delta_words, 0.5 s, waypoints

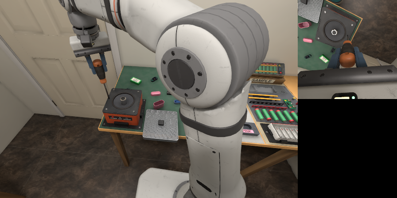R -184 296 418, 0 100 1, -92 0 -39, 31. Base. Head 8 48. Camera 579, 0 74 67, 100 0 0

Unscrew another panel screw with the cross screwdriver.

R left 2 near 37 cw 67 close 9 B500500500
